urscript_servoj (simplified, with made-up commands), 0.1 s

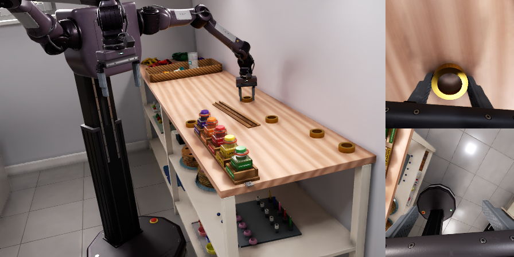R joints -41 140 52 107 -77 33 149, 464 -216 360, 0 0 -100, 0 -100 0, 110. L joints 74 88 -134 54 -35 30 24, 201 738 15, 0 0 -100, -74 -67 0, 57. Torso joints 862. Base. Camera 1423 -830 639, -68 63 -36, 71 70 -10
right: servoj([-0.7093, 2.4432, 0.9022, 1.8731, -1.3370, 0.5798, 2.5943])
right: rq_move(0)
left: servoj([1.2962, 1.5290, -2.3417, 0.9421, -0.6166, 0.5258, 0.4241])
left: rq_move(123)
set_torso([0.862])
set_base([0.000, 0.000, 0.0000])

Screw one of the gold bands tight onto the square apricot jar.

right: servoj([-0.7090, 2.4424, 0.9021, 1.8740, -1.3370, 0.5794, 2.5946])
left: servoj([1.3359, 1.5584, -2.3162, 0.9651, -0.6831, 0.4931, 0.3842])
left: rq_move(146)
set_base([0.000, 0.000, 0.0004])
